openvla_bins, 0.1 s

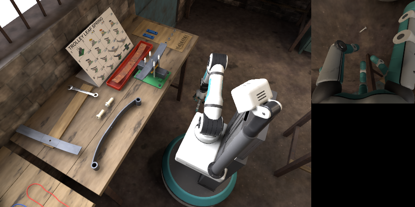R 381 -27 1813, 0 53 85, -77 -53 34, 43, tips 0 -29 146, 111 -37 130, 17 24 146, -17 24 146, -111 -36 131. Base. Camera 1923, 0 -53 -85

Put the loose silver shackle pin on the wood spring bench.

128 132 133 128 128 128 69 128 128 128 128 128 128 128 128 128 128 128 128 128 128 128 128 128 128
